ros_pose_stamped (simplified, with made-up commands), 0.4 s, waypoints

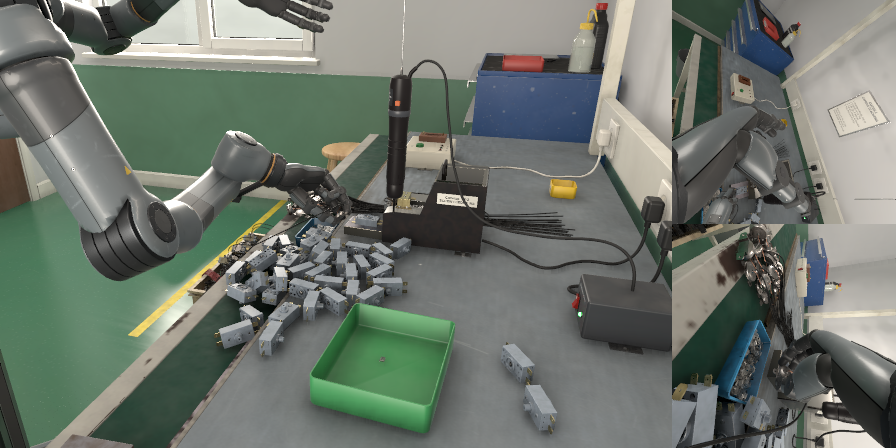R 558 -100 36, 41 -59 -69, 87 48 10, 19, tips 18 44 122, 26 79 125, 6 79 125, -13 40 67. L 578 37 431, 39 -91 -18, -82 -42 39, 96, tips 17 13 122, 29 -106 123, 6 -107 125, -18 -107 121. Camera 112 -948 431, 43 81 -39, 88 -47 0
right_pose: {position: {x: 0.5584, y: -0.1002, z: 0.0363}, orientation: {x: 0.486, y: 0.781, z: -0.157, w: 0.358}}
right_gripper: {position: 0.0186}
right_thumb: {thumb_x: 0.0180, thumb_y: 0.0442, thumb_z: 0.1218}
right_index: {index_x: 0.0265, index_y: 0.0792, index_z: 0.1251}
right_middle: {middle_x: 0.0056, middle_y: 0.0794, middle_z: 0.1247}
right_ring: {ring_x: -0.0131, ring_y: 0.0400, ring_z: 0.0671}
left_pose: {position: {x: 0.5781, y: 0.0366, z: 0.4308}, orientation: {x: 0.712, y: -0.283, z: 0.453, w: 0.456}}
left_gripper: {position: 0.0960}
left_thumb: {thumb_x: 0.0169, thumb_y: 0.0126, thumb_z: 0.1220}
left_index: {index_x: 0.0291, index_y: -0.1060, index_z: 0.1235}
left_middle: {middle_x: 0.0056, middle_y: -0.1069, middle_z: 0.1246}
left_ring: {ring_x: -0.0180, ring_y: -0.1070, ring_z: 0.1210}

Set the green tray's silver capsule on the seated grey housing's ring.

right_pose: {position: {x: 0.5679, y: -0.1036, z: 0.0546}, orientation: {x: 0.495, y: 0.821, z: -0.088, w: 0.271}}
right_gripper: {position: 0.0036}
right_thumb: {thumb_x: 0.0186, thumb_y: 0.0542, thumb_z: 0.1179}
right_index: {index_x: 0.0264, index_y: 0.0783, index_z: 0.1250}
right_middle: {middle_x: 0.0056, middle_y: 0.0706, middle_z: 0.1229}
right_ring: {ring_x: -0.0129, ring_y: 0.0400, ring_z: 0.0670}
left_pose: {position: {x: 0.5781, y: 0.0363, z: 0.4308}, orientation: {x: 0.712, y: -0.283, z: 0.453, w: 0.456}}
